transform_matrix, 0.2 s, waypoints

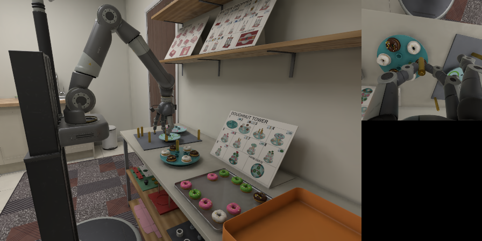R 484 -18 922, 0 4 -100, -7 100 4, 13, tips 0 -20 175, 30 94 176, 0 16 178, -30 94 176. Base. Camera 52 -991 1246, 46 85 -24, 88 -48 0
matrix: -0.998 -0.068 -0.001 0.484 -0.068 0.997 0.040 -0.018 -0.001 0.040 -0.999 0.922; gripper: 0.013; thumb: 0.000 -0.020 0.175; index: 0.030 0.094 0.176; middle: 0.000 0.016 0.178; ring: -0.030 0.094 0.176
base: 0.000 0.000 0.000

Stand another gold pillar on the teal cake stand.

matrix: -0.998 -0.070 -0.001 0.494 -0.070 0.997 0.044 -0.066 -0.002 0.044 -0.999 0.918; gripper: 0.000; thumb: 0.000 -0.012 0.172; index: 0.030 0.095 0.176; middle: 0.000 0.003 0.172
